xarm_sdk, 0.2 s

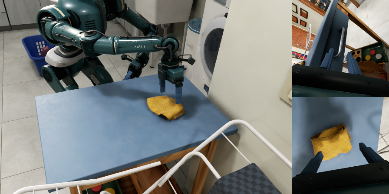R 663 -238 909, 15 -8 -99, 83 -53 17, 101. L 346 -85 763, 4 -96 -28, -33 26 -91, 36. Base. Camera 945 -1002 1494, -36 71 -60, 87 49 5
right.set_servo_cartesian([663.1, -237.7, 909.1, 170.3, -0.6, 57.5])
right.set_gripper_position(781)
left.set_servo_cartesian([346.2, -84.7, 763.3, -107.3, -17.8, -172.5])
left.set_gripper_position(277)
base.move(0.0, 0.0, 0.0)

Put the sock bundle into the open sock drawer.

right.set_servo_cartesian([653.6, -235.3, 909.7, 171.8, -1.1, 49.5])
right.set_gripper_position(846)
left.set_servo_cartesian([346.4, -84.6, 763.2, -107.2, -17.9, -172.4])
base.move(0.1, 0.0, 0.0)
